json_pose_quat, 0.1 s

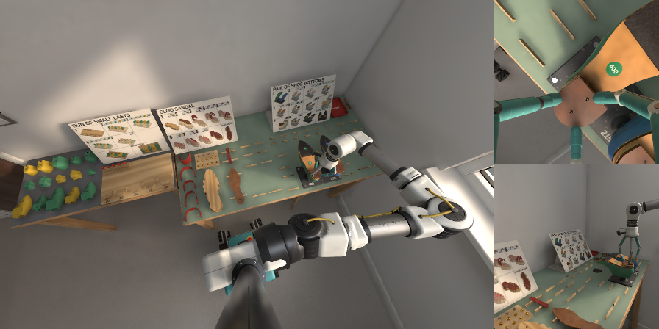R 294 -497 939, 0 -1 -100, 29 -96 1, 46, tips 0 -28 199, 26 15 200, -26 14 200. Base. Camera 51 -29 1880, 39 -11 -91, -29 -96 -1
{"arm": {"position": [0.294, -0.497, 0.939], "rotation": [0.004, 0.989, 0.149, 0.001], "gripper": 0.046, "thumb": [0.000, -0.028, 0.199], "index": [0.026, 0.015, 0.200], "middle": [-0.026, 0.014, 0.200]}, "base": [0.000, 0.000, 0.000]}

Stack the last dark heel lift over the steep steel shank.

{"arm": {"gripper": 0.051, "thumb": [0.000, -0.034, 0.199], "index": [0.029, 0.017, 0.200], "middle": [-0.029, 0.016, 0.200]}}
